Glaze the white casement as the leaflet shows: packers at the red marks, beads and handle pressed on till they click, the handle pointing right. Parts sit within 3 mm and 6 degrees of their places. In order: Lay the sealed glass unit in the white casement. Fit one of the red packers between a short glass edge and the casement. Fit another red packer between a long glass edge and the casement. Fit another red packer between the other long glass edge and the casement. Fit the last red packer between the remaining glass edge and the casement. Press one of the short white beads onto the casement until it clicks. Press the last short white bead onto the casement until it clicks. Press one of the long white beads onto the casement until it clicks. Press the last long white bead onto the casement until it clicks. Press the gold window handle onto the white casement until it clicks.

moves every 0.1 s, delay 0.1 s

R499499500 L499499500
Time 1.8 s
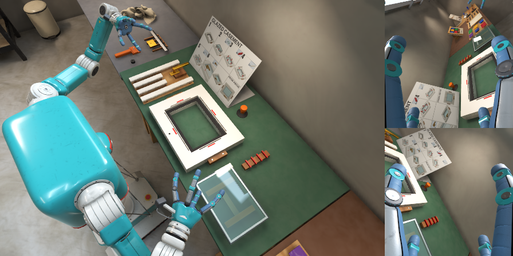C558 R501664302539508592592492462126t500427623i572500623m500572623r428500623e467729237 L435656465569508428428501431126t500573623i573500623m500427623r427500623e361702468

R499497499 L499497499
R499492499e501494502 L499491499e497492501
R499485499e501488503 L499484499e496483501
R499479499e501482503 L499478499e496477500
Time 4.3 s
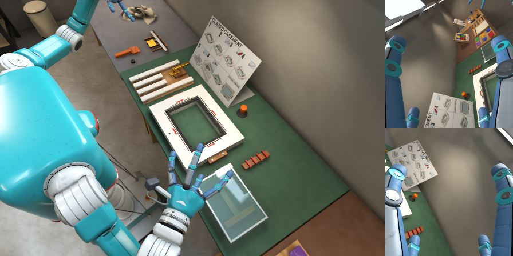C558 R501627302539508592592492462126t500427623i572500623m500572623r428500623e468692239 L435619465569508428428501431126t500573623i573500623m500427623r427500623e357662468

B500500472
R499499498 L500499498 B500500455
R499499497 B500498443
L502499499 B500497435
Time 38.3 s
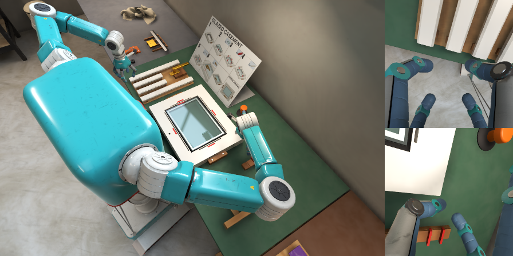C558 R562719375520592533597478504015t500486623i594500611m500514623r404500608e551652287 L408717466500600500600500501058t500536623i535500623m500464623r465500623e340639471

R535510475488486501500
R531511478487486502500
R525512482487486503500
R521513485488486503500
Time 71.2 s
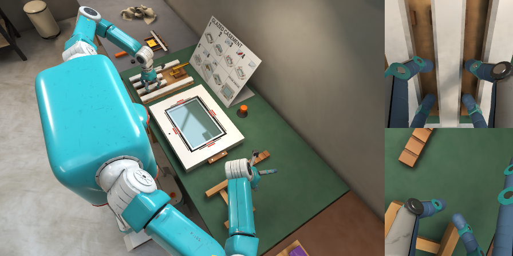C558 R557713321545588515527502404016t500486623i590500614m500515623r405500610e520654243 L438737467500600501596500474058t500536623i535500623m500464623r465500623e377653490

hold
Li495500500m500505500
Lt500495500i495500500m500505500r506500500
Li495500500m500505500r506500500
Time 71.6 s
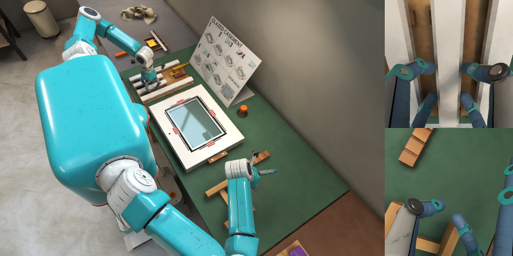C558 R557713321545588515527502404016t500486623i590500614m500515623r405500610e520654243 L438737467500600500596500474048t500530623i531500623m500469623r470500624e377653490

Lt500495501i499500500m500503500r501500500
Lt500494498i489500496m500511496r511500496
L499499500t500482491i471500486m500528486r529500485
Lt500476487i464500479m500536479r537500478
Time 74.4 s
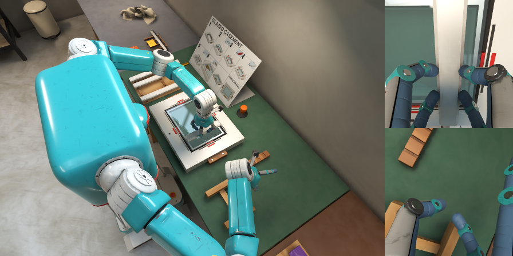C558 R557713321545588515527502404016t500486623i590500614m500515623r405500610e520654243 L511723382499600500597501475039t500526622i527500622m500473623r473500623e464670437

L506504493
hold
L499498500
hold
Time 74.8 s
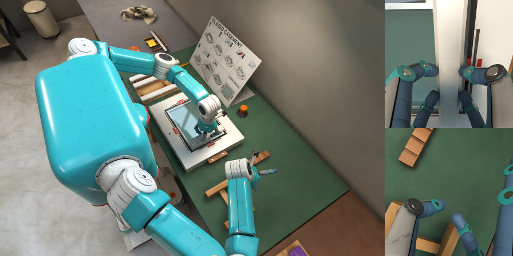C558 R557713321545588515527502404016t500486623i590500614m500515623r405500610e520654243 L513724381500600500597500475039t500526622i527500622m500473623r473500623e465670434

L501499495500500499500
L505500487501499498500
L507502482502499498500
L508504482502499498500
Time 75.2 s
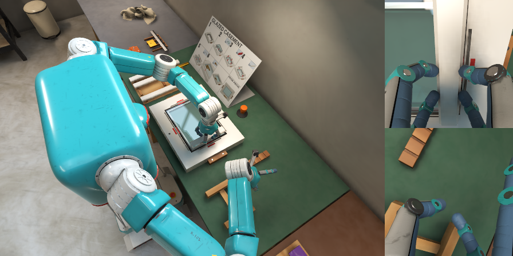C558 R557713321545588515527502404016t500486623i590500614m500515623r405500610e520654243 L515725376502600502597499475039t500526622i527500622m500473623r473500623e466670429

L507505487502500497500
L504505493
L500504496
L496503496
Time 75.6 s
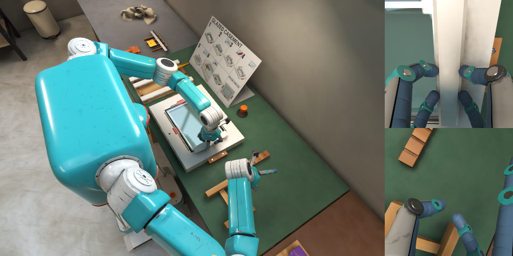C558 R557713321545588515527502404016t500486623i590500614m500515623r405500610e520654243 L517727372504600503597497475039t500526622i527500622m500473623r473500623e467670425

L496503497499500501500
L498504499497500504500
L498508499497500504500
L498512499499500502500
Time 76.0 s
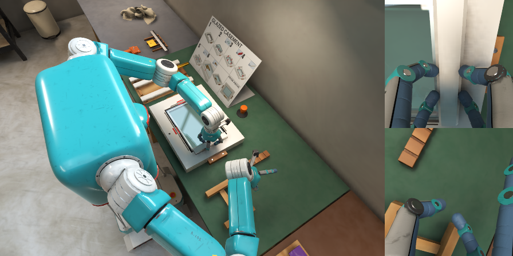C558 R557713321545588515527502404016t500486623i590500614m500515623r405500610e520654243 L517728372501600500597499476039t500526622i527500622m500473622r473500623e467671424

L498514499
L498514499
L498511499
L497506499
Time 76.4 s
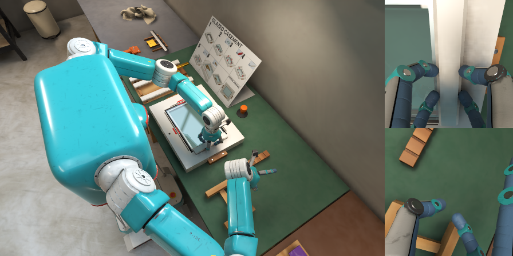C558 R556713321545588515527502404016t500486623i590500614m500515623r405500610e520654243 L517729372500600501597500476039t500526622i527500622m500473622r473500623e467670423

L497502499
L497499499
L497498499
hold
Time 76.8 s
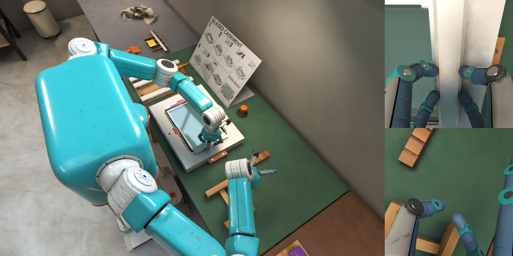C558 R557713321545588515527502404016t500486623i590500614m500515623r405500610e520654243 L517729372500600501597500476039t500526622i527500622m500473622r473500623e467670424

hold
L499498500
hold
hold
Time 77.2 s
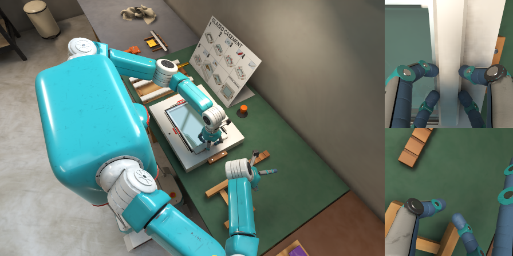C558 R557713321545588515527502404016t500486623i590500614m500515623r405500610e520654243 L517729372500600501597500476039t500526622i527500622m500473623r473500623e467670424

hold
Lt500473484i461500473m500540473r541500471
Lt500484492i474500486m500527486r528500485
Lt500501499i496500498m500504498r505500497
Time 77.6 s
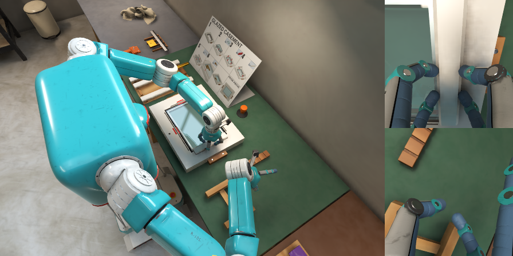C558 R557713321545588515527502404016t500486623i590500614m500515623r405500610e520654243 L517729372500600501597500476039t500526622i527500622m500473623r473500623e467670424

Lt500510501i509500500m500492500r492500500
Lt500511502i510500501m500490501r491500500
Lt500512502i511500501m500489501r490500501
L499499499t500504501i505500501m500495501r495500501
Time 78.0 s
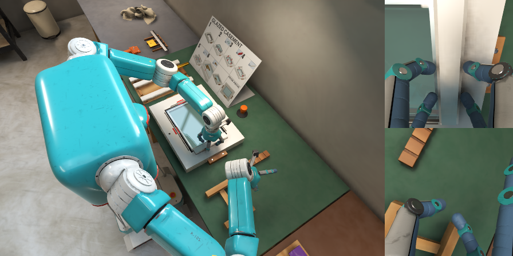C558 R557713321545588515527502404016t500486623i590500614m500515623r405500610e520654243 L517728372500600501597500476057t500536623i535500623m500465623r465500623e467670424

Lm500499500
L498494500500500499500t500498500
L495482503500500498500i499500500r501500500
L489473510501500496500
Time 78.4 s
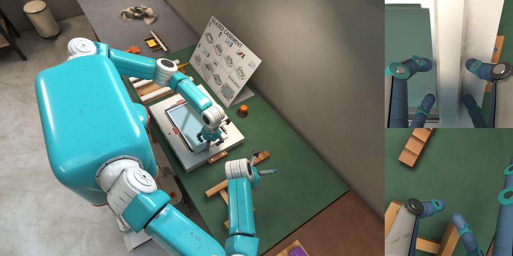C558 R557713321545588515527502404016t500486623i590500614m500515623r405500610e520654243 L516725373502600500597499476059t500536623i536500623m500464623r464500624e467669426

L480473523501500494500
L472478534501500493500
L468484539501500494500
L467488539501501496500e476505546
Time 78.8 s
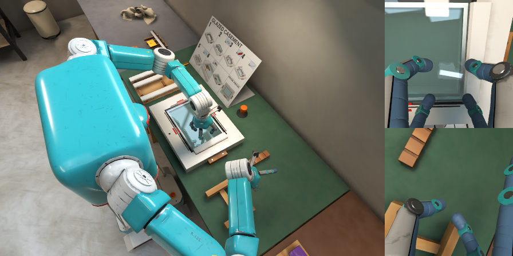C558 R557713321545588515527502404016t500486623i590500614m500515623r405500610e520654243 L506716386511599502596490476059t500536623i536500623m500464623r464500623e461668445

L467492538500501497500
L467494539500500497500
L467495540
L467496541501500499500
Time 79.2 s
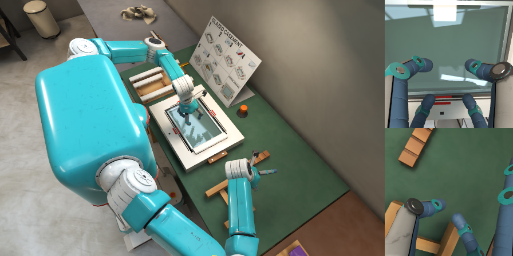C558 R557713321545588515527502404016t500486623i590500614m500515623r405500610e520654243 L492714403516599502596485475059t500536623i536500623m500464623r464500623e448670464

L468497540501500499500
L467499540500500499500
L467500540
L467500540
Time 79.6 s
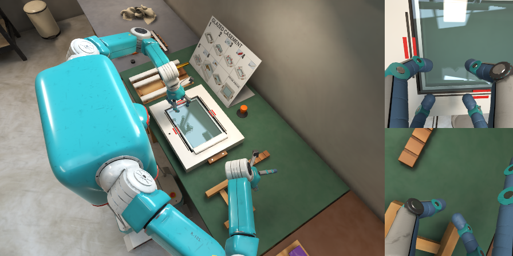C558 R557713321545588515527502404016t500486623i590500614m500515623r405500610e520654243 L478713421517598502596484475059t500536623i536500623m500464623r464500623e429667479

L468501540
L468502540
L467503541
L467503540500501501500
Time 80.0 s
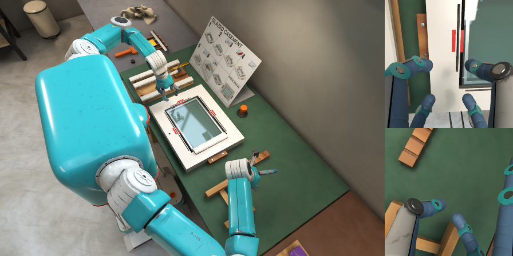C558 R557713321545588515527502404016t500486623i590500614m500515623r405500610e520654243 L464714438517599502596484475059t500536623i536500623m500464623r464500623e405660489

L468504540
L469505540500500502500
L468507540500500503500
L468509540500500503500
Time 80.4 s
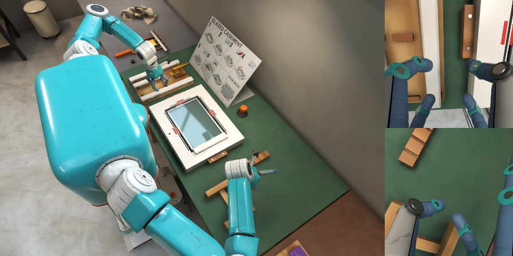C558 R557713321545588515527502404016t500486623i590500614m500515623r405500610e520654243 L450717455514599502596487474059t500536623i536500623m500464623r464500623e383647491

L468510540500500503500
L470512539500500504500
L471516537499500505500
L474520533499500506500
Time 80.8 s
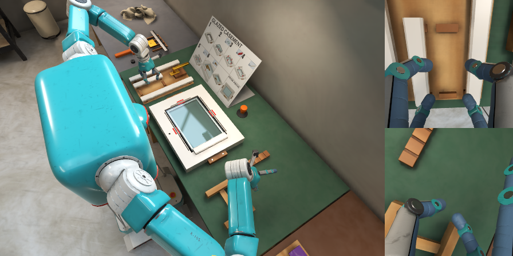C558 R557713321545588515527502404016t500486623i590500614m500515623r405500610e520654243 L437723472508600501596492474059t500536623i536500623m500464623r464500623e370636489

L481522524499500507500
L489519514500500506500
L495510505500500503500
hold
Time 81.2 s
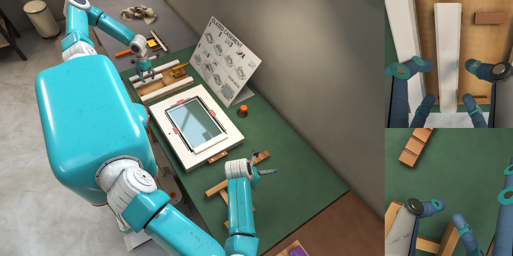C558 R557713321545588515527502404016t500486623i590500614m500515623r405500610e520654243 L431731479500600500597500474059t500536623i536500623m500464623r464500623e370639489

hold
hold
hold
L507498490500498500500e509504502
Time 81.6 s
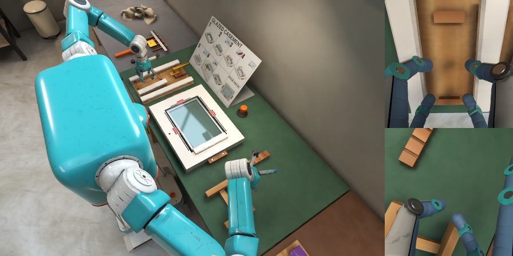C558 R557713321545588515527502404016t500486623i590500614m500515623r405500610e520654243 L431731479500600500597500474059t500536623i536500623m500464623r464500623e370639489

L514498480500497500500
L516498476500497500500
L514499479500497500500
L508499487
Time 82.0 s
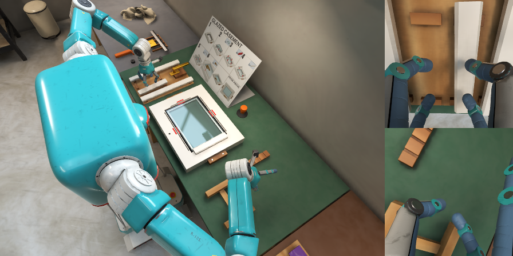C558 R557713321545588515527502404016t500486623i590500614m500515623r405500610e520655243 L437731470500600500598500479059t500536623i536500623m500464623r464500623e375644490

hold
hold
hold
L503505496
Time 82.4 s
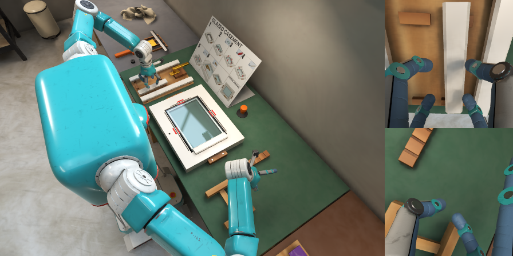C558 R557713321545588515527502404016t500486623i590500614m500515623r405500610e520654243 L437731469500600500598500479059t500536623i536500623m500464623r464500623e376645490

L505512493500500501500
L503514495
L500512498
L499507499
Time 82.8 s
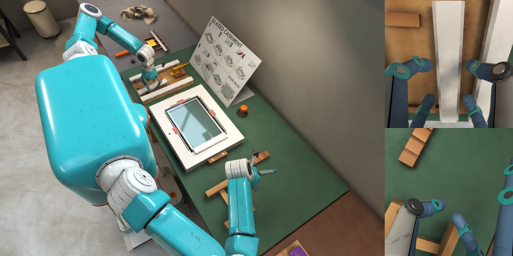C558 R557713321545588515527502404016t500486623i590500614m500515623r405500610e520655243 L439736467499600500598501479059t500536623i536500623m500464623r464500623e379651490

hold
hold
Lt500495500i496500500m500504500r505500500
Lt500494500i495500500m500505500r506500500
Lt500494500i495500500m500505500
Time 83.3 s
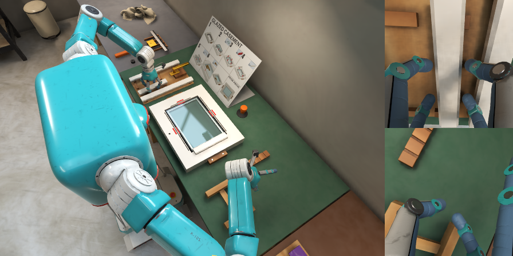C558 R557713321545588515527502404016t500486623i590500614m500515623r405500610e520655243 L439737467499600500598501479055t500533623i534500623m500465623r466500623e379651490

Lt500494500i495500500m500505500r506500500
Lt500494500i495500500m500505500r506500500
Lt500499500i499500500m500502500r506500500
Lt500487495i482500493m500518494r518500493
Lt500475487i465500481m500534482r533500481
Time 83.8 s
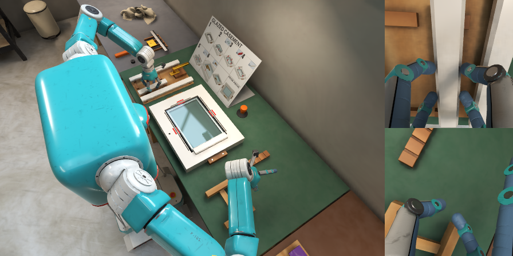C558 R557713321545588515527502404016t500486623i590500614m500515623r405500610e520655243 L439737467499600500598501479046t500529624i531500624m500469624r472500624e379651490

L500497500t500467480i456500469m500544470r542500469
L502488498t500472483i460500473m500540473r539500472
L506478496i459500472m500541472r540500471
L517473488500501500500t500471482i459500471m500542471r541500470
